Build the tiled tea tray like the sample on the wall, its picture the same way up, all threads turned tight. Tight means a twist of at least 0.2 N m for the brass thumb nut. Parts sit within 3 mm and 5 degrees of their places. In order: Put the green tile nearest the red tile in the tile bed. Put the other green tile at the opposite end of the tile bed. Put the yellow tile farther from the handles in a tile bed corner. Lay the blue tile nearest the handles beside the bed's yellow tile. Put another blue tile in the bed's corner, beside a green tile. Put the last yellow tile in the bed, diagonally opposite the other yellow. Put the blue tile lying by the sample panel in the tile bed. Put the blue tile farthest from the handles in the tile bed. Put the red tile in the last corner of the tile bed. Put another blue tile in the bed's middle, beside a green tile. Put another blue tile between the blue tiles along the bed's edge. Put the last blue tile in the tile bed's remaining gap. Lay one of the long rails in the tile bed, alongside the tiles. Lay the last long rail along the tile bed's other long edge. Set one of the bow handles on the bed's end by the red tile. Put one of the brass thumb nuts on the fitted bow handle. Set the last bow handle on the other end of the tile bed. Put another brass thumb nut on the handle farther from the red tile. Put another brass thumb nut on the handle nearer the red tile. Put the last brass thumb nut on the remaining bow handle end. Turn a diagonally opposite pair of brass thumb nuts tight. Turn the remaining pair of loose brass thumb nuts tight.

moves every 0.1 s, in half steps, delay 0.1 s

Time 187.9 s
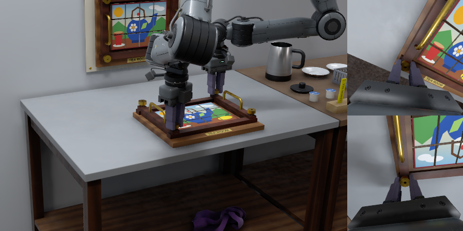C521 R545662720500600501412500453024e634598720 L510662640500600500574500567025e518576561

R502500499500616500500 L501500502500608500500
R502500499497618499500 L501500502500608500500e422488514
R502500499498618501500 L501500502502606499500
R502500499500616500500 L501500502502602499500e444488513
R502500499500614500500 L501500502500596500500
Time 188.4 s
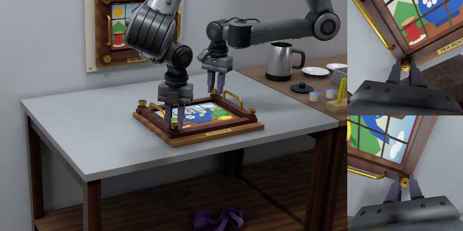C521 R545662720500600500419500559024e630599723 L510662640500600500596500472025e494573564

R502500499500596500500 L501500502500572500500
R502500499500574500512 L501500502502548499512
R502500499500546500500 L501500502500528500500
L501500502500514500500
R502500499500476500500 L501500502500492500500
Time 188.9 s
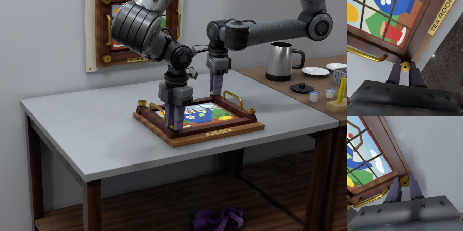C521 R545662720500600500477500597024e625601727 L510662640500600500569500428025e486571567

R500500500500438500500 L501500502500468500500
R500500500500408500500 L502502499500438500500e530506487
R498498501500390500500 L499500498500412500500
R500498500500384500500 L502500499500400500500e552510484
R500500500500384500500 L501500502500396500500
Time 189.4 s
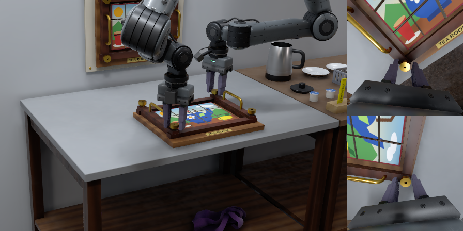C521 R545662720500600500417500555036e628600725 L510662640500600500596500472037e492573565

R500500500500384500500 L500500500500394500500e569512485
R500500500498382501500 L498500501500392500500
R500500500498384501500 L500500500500392500500e585510491
R500500500500384500500 L500500500500394500500e595508494
R500500500500382500500 L500498500499394503500
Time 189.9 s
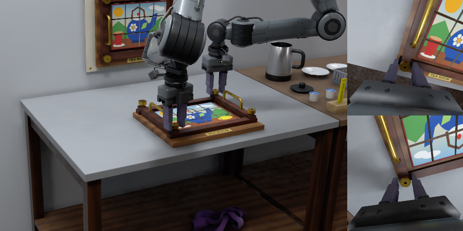C521 R545662720500600500414500450036e634598719 L510662640501600500574499568037e512576561

R500500500500382500500 L499498503499394503500e600504505
R499500498500384500500 L498498501500394500500
R501500502500384500500 L501500502500394500500
R500500500500382500500 L498500501498392501500
R499500498500382500500 L496500501498394501500
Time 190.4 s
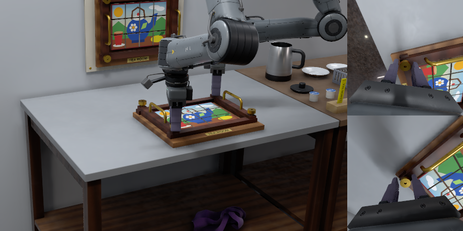C521 R545662720500600500508500400036e635598715 L510662640500600500480500598037e540577563

R500500500500382500500 L498498501501394502500
R500500500500384500500 L501498502501394502500
R499500498500384500500 L498500501500396500500
R500500500500384500500 L498500501500394500500
R501500502500384500500 L498500501500394500500e537496523
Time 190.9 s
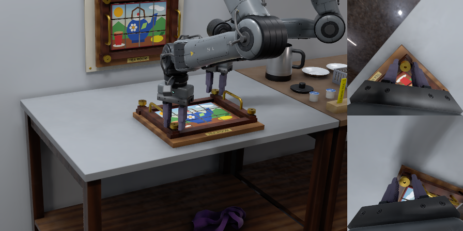C521 R545662720500600500589500454036e633598712 L510662640501600500410500544037e556575569

R500500500500382500500 L499500498498394501500e533498524
R498500501500382500500 L499500498498398501500
R498500501500386500500 L501500502500406500500
R500500500500402500500 L498500501500430500500
R500500500500422500464 L499500498498456501464
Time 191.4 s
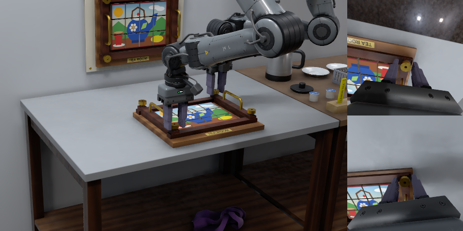C521 R545662720500600500581500559036e628600708 L510662640501600500414501449037e568575578

R499500498500456500500 L499500498498478501500
hold
hold
R501500502499500498500
hold
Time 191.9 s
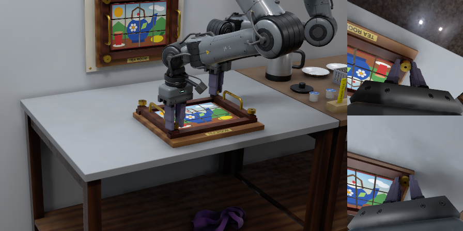C521 R545662720500600500554500584025e625600707 L510662640500600500427500432025e568576579

hold
hold
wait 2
R500500500500530500500 L501500502500516500500
R500500500500562500500 L501500502500534500500
R500500500500588500500 L501500502502562499500
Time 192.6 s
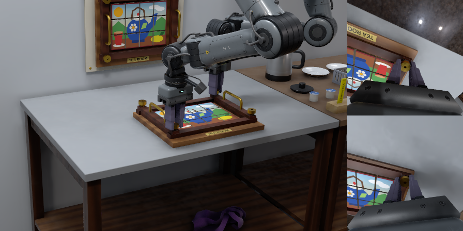C521 R545662720500600500557500582024e625600706 L510662640500600500425500433025e567576578

R500500500500608500500 L500500500502586499500
R500500500500616500500 L500500500500598500500
R500500500500616500500 L500500500500604500500
R501500502500616500500 L500500500500606500500
R503500501500618500500 L500500500500606500500
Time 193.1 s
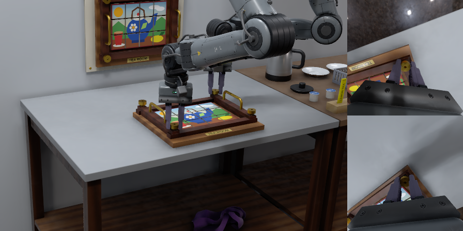C521 R545662720500600500600500492024e631599710 L510662640500600500400500510025e560575572

R503500501500618500500 L500500500500604500500
R503500501500616500500 L500500500500604500500e444504475
R503500501500616500500 L500500500500606500500e438506476
R503500501500618500500 L500500500500606500500
R503500501500618500500 L500500500500604500500e423506479
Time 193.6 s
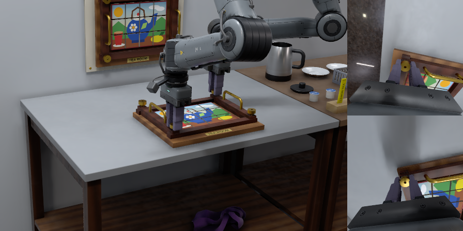C521 R545662720500600500547500412024e635597714 L510662640500600500447500585025e546576565

R502500499500618500500 L500500500501604502500e414500483
R502500499498616501500 L498500501500604500500
R502500499498616501500 L499500503500606500500
R502500499500616500500 L499500503501606502500
R502500499499618498500 L499500503501604502500e392486498
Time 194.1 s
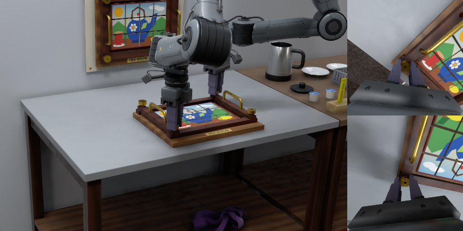C521 R545662720500600500432500427024e635598719 L510662640500600500552500585025e522577561

R502500499497618499500 L501500502500604500500
R502500499498616501500 L501500502500604500500
R502500499500618500500 L501500502500606500500e425486514
R502500499500618500500 L501500502502604499500
R502500499500616500500 L501500502500602500500
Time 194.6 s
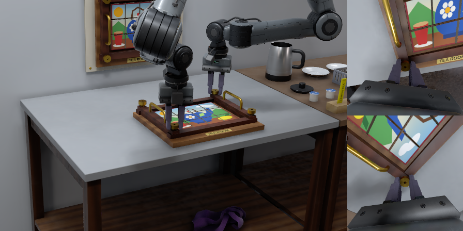C521 R545662720500600500402500518024e631599722 L510662640500600500599500511025e497573563

R502500499500612500500 L501500502500594500500e461494514
R502500499500596500500 L501500502500570500500
R502500499500574500512 L501500502500546500512
R502500499500546500500 L501500502500528500500
L501500502499512498500
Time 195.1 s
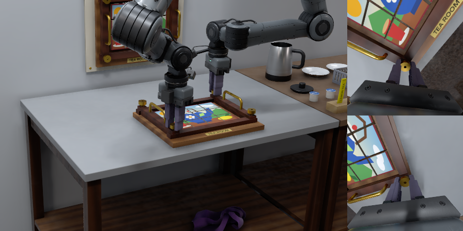C521 R545662720500600500469500595024e625601727 L510662640500600500574500432025e486571566

R502500499500476500500 L501500502499492498500
R498500501500438500500 L502500499500468500500
R500500500500410500500 L501500497500438500500
R500500500498392501500 L500500500500414500500e540508485
R500500500500384500500 L501500502500400500500
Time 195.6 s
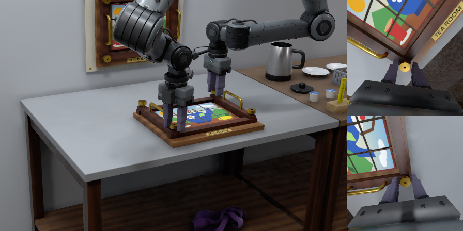C521 R545662720500600500448500585036e627600726 L510662640500600500581500441037e488572566

R500500500500382500500 L502500499500394500500e558510483
R499500503500382500500 L498500501501392502500
R500498500498384501500 L500500500500392500500e576512488
R502498499498384501500 L500500500500394500500
R502500499500382500500 L501500502498394501500e595512494
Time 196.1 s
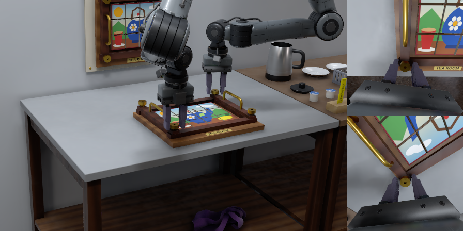C521 R545662720500600500400500492036e633598720 L510662640500600500594500534037e505575561

R500502500501382502500 L499498503498392501500
R498500501501384502500 L501500502500394500500e604506505
R499500498500384500500 L500500500501394502500
R499500498500382500500 L497498499500394500500
R500500500500384500500 L497498499498394501500
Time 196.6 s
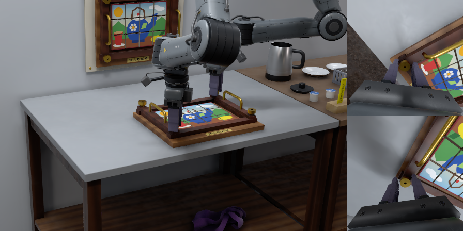C521 R545662720500600500475500403036e635597716 L510662640500600500509500600037e532577562

R501500502500384500500 L502500503498394501500
R499500498500384500500 L498498501500396500500
R499500498500382500500 L497498499501394502500e559492520
R501500502500382500500 L499500503501394502500
R500500500500382500500 L498500501500394500500
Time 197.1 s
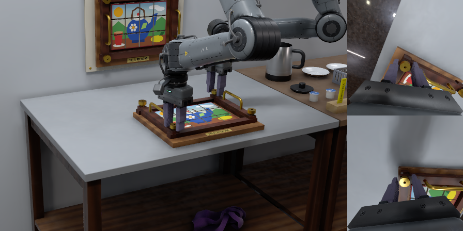C521 R545662720500600500568500427036e634598712 L510662640501600500427501568037e554576568

R498500501500384500500 L497500499498394501500
R499500503500384500500 L500500500498396501500
R499500498500384500500 L497500499500398500500
R502500499500386500500 L500500500500406500500
R501500502500400500500 L501500502498430501500
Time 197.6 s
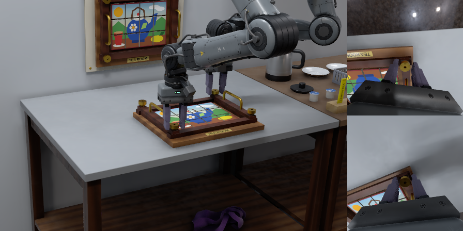C521 R545662720500600500592500540036e628600708 L510662640500600500407500464037e566575576

R497500499500422500464 L497500499498456501464
R496500498500456500500 L496500498500478500500
hold
R503500501
hold
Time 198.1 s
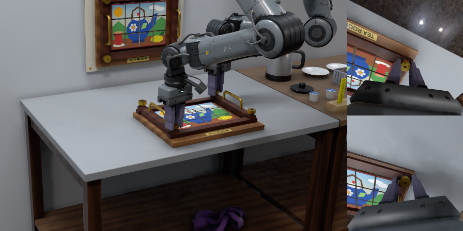C521 R545662720500600500554500584033e624601706 L510662640500600500428500431025e568576580

hold
hold
hold
R500500500500528500500 L502500499500516500500
R500500500500562500500 L502500499500536500500
R500500500500588500500 L502500499500562500500
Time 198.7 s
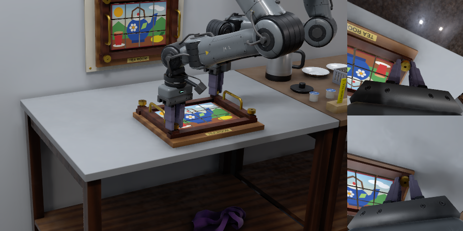C521 R545662720500600500561500579024e625600706 L510662640500600500424500435025e568576579

R500500500500608500500 L502500499500586500500
R500500500500616500500 L502500499500598500500
R502500499500618500500 L502500499500604500500
R502500499500616500500 L500500500500606500500
R502500499500616500500 L500500500500608500500
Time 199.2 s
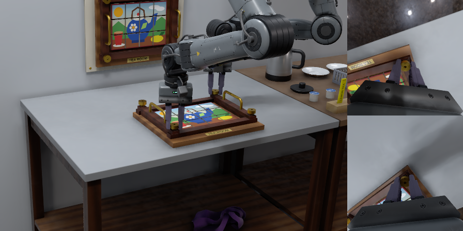C521 R545662720500600500600500492024e631599710 L510662640500600500400500508025e559575571

R502500499500618500500 L500500500500608500500e451502473
R502500499500618500500 L500500500500606500500
R502500499500616500500 L500500500500606500500
R502500499500616500500 L500500500500606500500
R502500499500616500500 L498500501500606500500
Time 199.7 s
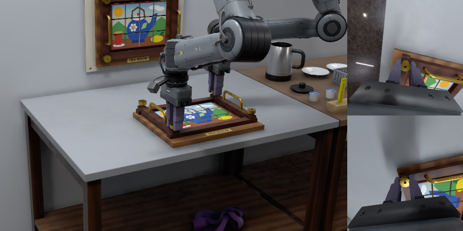C521 R545663720500600500536500407024e635598714 L510662640500600500454500589025e545576565

R502500499500618500500 L498500501500606500500e411502483
R502500499500618500500 L498500501500606500500
R502500499498616501500 L498500501502606499500e398496491
R502500499498618501500 L499500503502606499500e398494496
R502500499500618500500 L499500503501606502500
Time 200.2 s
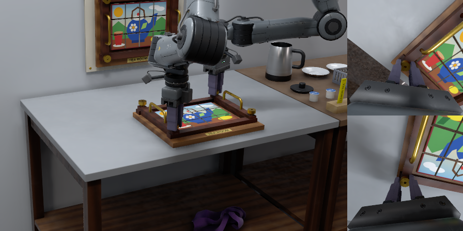C521 R545663720500600500441500419024e634597718 L510662640500600499542500591025e520576561

R502500499500616500500 L499500503500606500500e405490506
R502500499500618500500 L499500503502606499500
R502500499498618501500 L499500503502604499500e431488512
R502500499498616501500 L499500503502604499500
R502500499500616500500 L501500502500602500500
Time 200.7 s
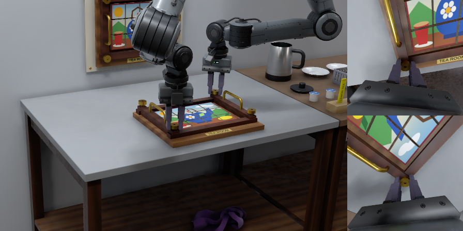C521 R545663720500600500405500530024e631599722 L510662639500600500600500502025e496573563

R502500499500614500500 L501500502500594500500
R502500499500596500500 L501500502500570500500e475494510
R502500499500572500512 L501500502500546500512
R502500499500546500500 L501500502500528500500
hold
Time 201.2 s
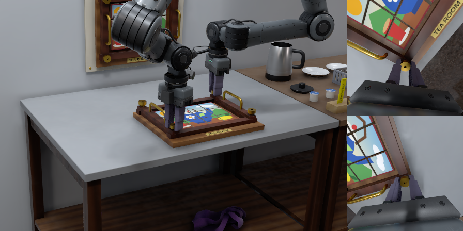C521 R545663720500600500463499593024e625600726 L510662640500600500577500436025e486571567

R502500499500470500500e517496486 L501500502500470500500
R498500501500428500500 L501500502500428500500
R500500500500402500500 L503500498500400500500
R500498500500388500500 L502500499500388500500e555512482
R500498500500382500500 L500500500500384500500
